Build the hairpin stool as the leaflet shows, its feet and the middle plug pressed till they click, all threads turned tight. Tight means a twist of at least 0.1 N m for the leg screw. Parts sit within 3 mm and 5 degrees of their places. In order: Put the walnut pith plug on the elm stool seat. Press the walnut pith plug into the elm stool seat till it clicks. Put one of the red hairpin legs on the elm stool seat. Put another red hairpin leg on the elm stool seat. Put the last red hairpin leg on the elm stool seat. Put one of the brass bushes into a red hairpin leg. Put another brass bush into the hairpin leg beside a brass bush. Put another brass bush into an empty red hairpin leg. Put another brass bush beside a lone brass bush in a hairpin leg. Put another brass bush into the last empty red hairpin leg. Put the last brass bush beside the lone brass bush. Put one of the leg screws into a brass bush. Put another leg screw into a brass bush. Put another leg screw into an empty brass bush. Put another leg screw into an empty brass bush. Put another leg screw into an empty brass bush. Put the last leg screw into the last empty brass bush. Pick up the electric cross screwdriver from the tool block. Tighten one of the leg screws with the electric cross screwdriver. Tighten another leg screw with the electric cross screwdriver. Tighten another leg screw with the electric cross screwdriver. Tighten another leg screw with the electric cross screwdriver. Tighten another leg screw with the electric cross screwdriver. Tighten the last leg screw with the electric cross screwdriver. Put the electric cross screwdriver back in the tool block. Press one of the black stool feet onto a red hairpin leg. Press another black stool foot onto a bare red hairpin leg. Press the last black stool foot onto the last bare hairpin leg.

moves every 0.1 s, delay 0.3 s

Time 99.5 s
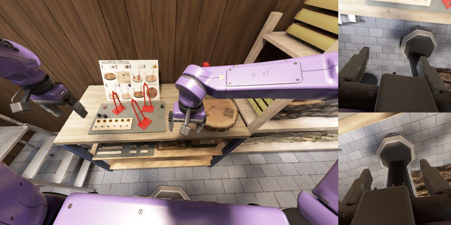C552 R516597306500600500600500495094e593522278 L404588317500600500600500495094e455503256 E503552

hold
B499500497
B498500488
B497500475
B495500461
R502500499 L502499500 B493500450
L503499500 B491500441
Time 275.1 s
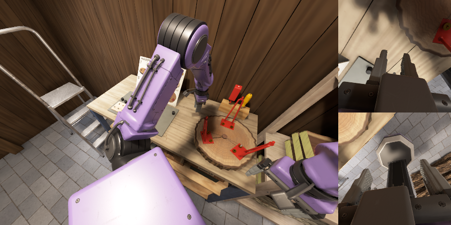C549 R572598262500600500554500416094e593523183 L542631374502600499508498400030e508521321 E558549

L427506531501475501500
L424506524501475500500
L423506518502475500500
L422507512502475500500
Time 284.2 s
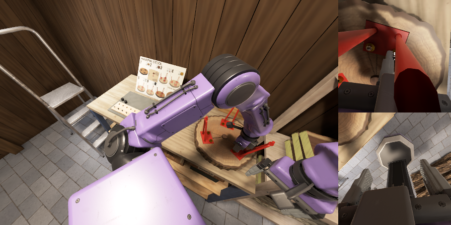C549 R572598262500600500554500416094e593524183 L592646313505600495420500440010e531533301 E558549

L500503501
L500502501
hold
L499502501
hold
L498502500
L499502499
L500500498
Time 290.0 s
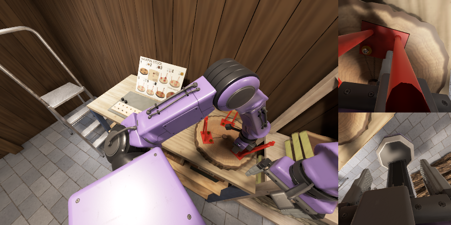C549 R572598262500600500554500416094e593524183 L592650313504600495420500440025e533535302 E558549

L496483501499498500500
L492468504499495500500
L478454510500486501500
L464447517500478502500e465456490
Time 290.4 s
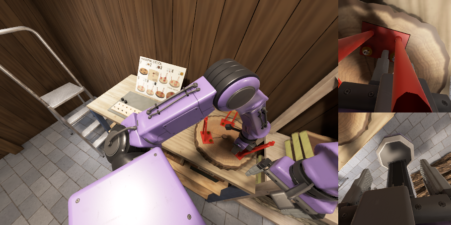C549 R572598262500600500554500416094e593523183 L592650313504600495420500440025e533535302 E558549

L453444523500470503500e458454487
L450444528499466503500e456458487
L452445534499463503500
L456445540499461503500
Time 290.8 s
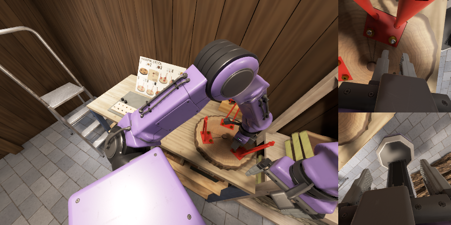C549 R572598262500600500554500416094e592524183 L585637315504600495429499429025e524524300 E558549

L460446545500461504500
L461449549500460504500
L459458554500460504500
L455471557500459503505e488495503
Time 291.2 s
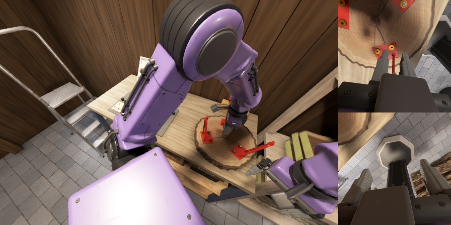C549 R572598262500600500554500416094e593524183 L569617327504600496465497406025e509511296 E558549

L450490559500460503500e495500509
L446506558501461503500
L442518554501463503500
L439523551501464503500
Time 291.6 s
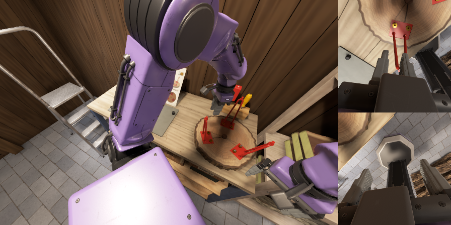C549 R572598262500600500554500416094e593524183 L554602345502600497513497401025e501506295 E558549

L436525546501466502500
L433525543502467502500
L431526538502467502500
L429526535502467502500e498510527
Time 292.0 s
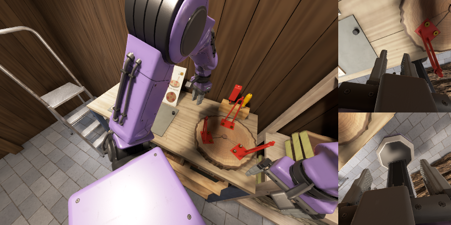C549 R572598262500600500554500416094e593523183 L532606365500600497560498420030e500508304 E558549

L428526530502468502500e496510528
L426526527502468503500
L424526522502467503500
L422526518502466502500
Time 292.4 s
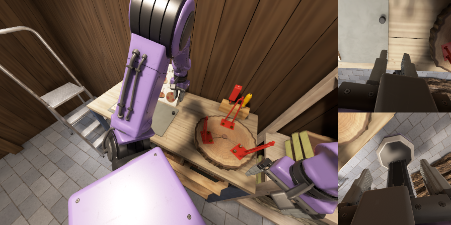C549 R572598262500600500554500416094e593523183 L508615378500600498587499450030e498511314 E558549

L421525512503465502500
L421525508503464502500
L422525503503462502500
L423525499503460502500
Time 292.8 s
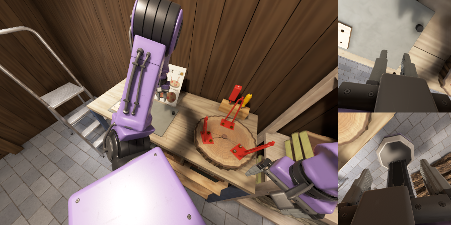C549 R572598262500600500554500416094e593524183 L485623385498600499599501483030e494514322 E558549

L425524495503459502500
L428522493503458502500
L433521494503458502500
L437521498503459501500e478524523
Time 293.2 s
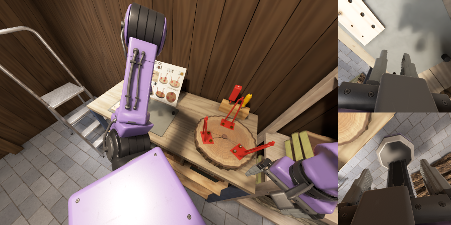C549 R572598262500600500554500416094e593524183 L458632387497600501596502528030e485519332 E558549

L443521504503463501500
L451522509503469501500
L466523509502479501500
L481524506501488501500
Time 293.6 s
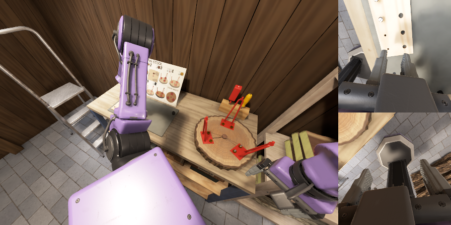C549 R572598262500600500554500416094e593524183 L435640385496600502570502572030e476525340 E558549

L492517503501495501500
hold
hold
hold
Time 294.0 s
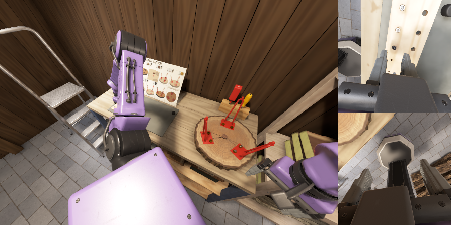C549 R572598262500600500554500416094e593523182 L421649387494600502545501589030e469536347 E558549

hold
L500509499500500500497
L500517499500500500497
L499520499500500500497
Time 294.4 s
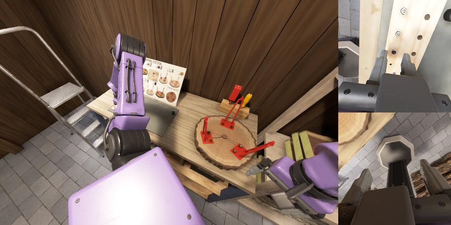C549 R572598262500600500554500416094e593523183 L420650387494600503544500590030e468536347 E558549

L499516500
L500509499500500500497
hold
L500500500501500500497
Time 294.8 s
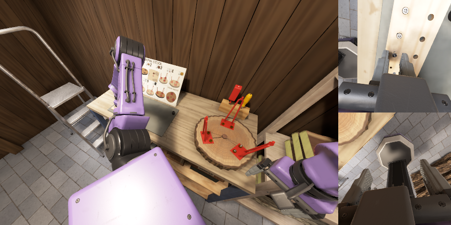C549 R572598262500600500554500416094e593523183 L420656387494600503544500590024e466539349 E558549

hold
L500500500500500500497
hold
L500500500500500500497
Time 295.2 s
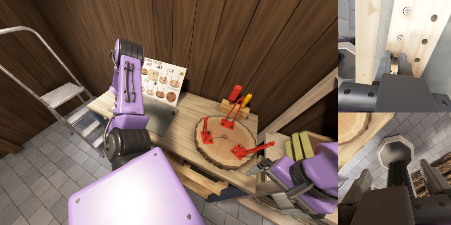C549 R572598262500600500554500416094e593523183 L420657387494600503544500590018e466540349 E558549

hold
L500499500500500500497
hold
hold
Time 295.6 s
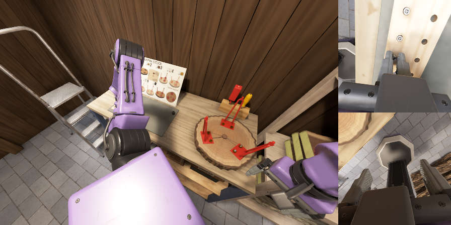C549 R572598262500600500554500416094e593523183 L420657387494600503544500590012e466540349 E558549

hold
hold
L500500499
hold
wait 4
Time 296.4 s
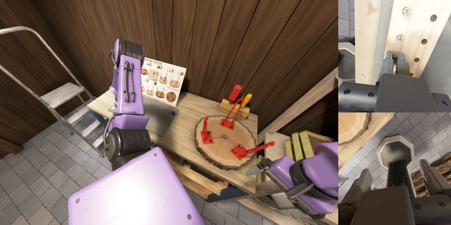C549 R572598262500600500554500416094e593523183 L420657387494600503544500590010e466539349 E558549

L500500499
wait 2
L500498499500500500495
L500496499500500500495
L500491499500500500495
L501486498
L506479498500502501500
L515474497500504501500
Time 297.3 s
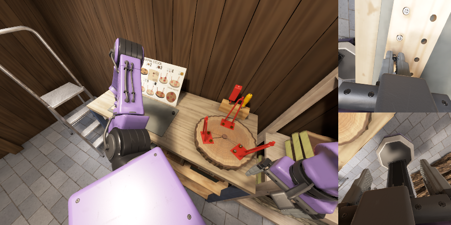C549 R572598262500600500554500416094e593523182 L420656387494600503544500590010e466539348 E558549

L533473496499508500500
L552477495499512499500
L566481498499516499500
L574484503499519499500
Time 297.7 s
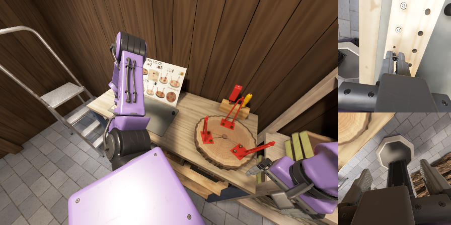C549 R572598262500600500554500416094e593523183 L425648386493600504548500588011e472532345 E558549

L576486506499519499500
L577487507499518499500e542491480
L577487504499517499500
L577486501499517499500
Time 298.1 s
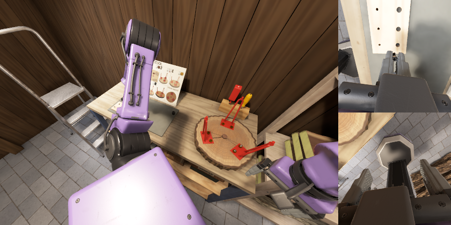C549 R572598262500600500554500416094e593523183 L446642386495600504563500578010e481526340 E558549

L577486496500517499500
L576486492500516500500
L576486487500516499500
L575486483499516499500
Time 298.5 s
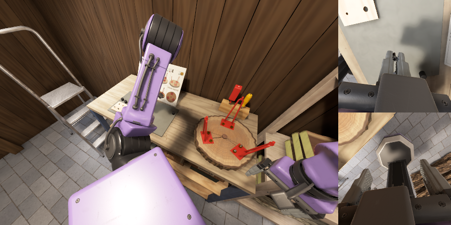C549 R572598262500600500554500416094e593523183 L473638388496600504578501562010e496523332 E558549

L574486479499516499500
L573486475500516499500
L571486471500517499500e523496463
L570487468500517499500
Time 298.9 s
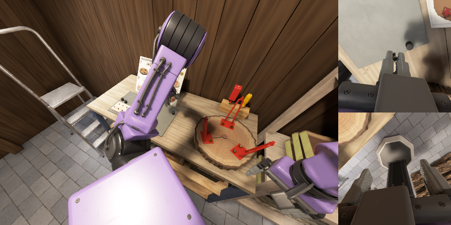C549 R572598262500600500554500416094e592523183 L500633383497600505589501546010e507520321 E558549

L569488466500518499500
L570490466500519499500
L571494469500519499500e509502481
L572500472500519500500e507505494
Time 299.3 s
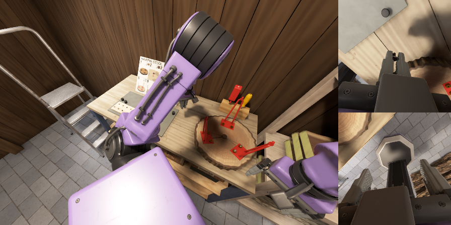C549 R572598262500600500554500416094e593523183 L528628372498600506597500524010e517519305 E558549

L574506476500519500500e510511503
L575511480500519499500
L575514483500519499500e519524511
L575516484500518499500
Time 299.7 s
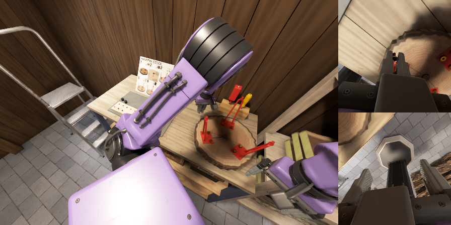C549 R572598262500600500554500416094e593523183 L554627362499600506600501500010e521521301 E558549

L575516486500518499500
L572517487501517499500
L564518488501515499500
L553519489501513498500
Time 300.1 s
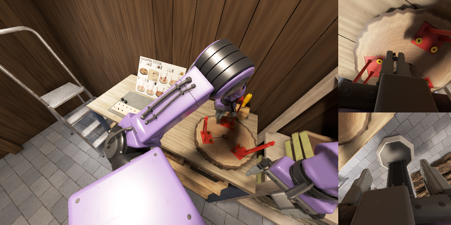C549 R572598262500600500554500416094e593523183 L577632356500600506598501481010e527528303 E558549

L536521494500509498500
L520521498
L507516501
hold
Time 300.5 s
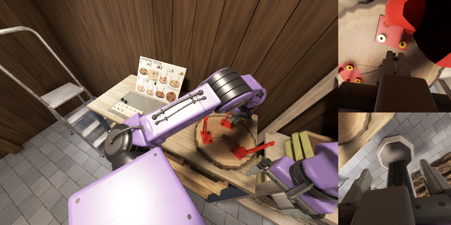C549 R572598262500600500554500416094e592523183 L600639352502600506592501462010e536546307 E558549

L500502501501500500500
hold
hold
L500505503
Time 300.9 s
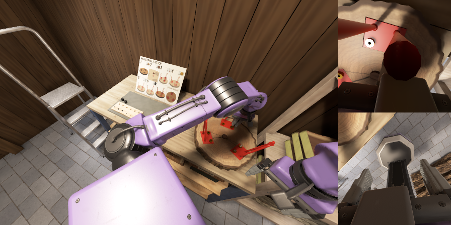C549 R572598262500600500554500416094e593523183 L602643352503600506592500461010e538550308 E558549

L500509505
L500511505
L500508503
L500506500
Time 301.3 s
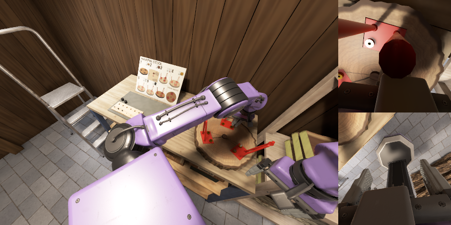C549 R572598262500600500554500416094e593523183 L602645352502600507592501461010e538551308 E558549

L500504499
L500504499
hold
hold
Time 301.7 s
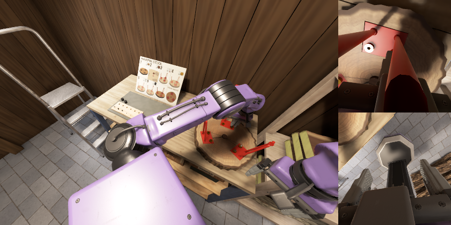C549 R572598262500600500554500416094e593523183 L602647353503600507592500461010e538553309 E558549

L500503500
L500502501
hold
L499502501
L499502500
L498502499
